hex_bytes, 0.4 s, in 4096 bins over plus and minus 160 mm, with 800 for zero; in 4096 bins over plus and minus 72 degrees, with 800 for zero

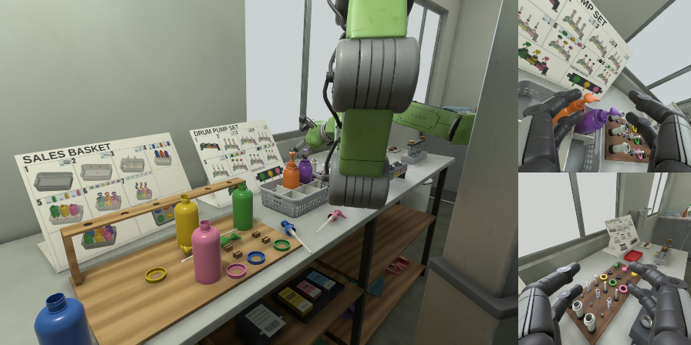R 389 142 1097, 8 26 96, 100 0 -9, 68, tips 18 -42 147, 18 42 147, -18 42 146, -18 -42 147. L 148 202 967, -36 36 86, 52 -68 51, 66, tips 18 41 147, 18 -41 147, -18 -40 146, -18 41 146. Base. Camera 1276, 0 31 95, 100 0 0

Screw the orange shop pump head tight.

4D95C05E88AB7FD7D27438008008008008008008008008008008008008247ED84299E77E5377B2800800800800800800800800800800800800800800800
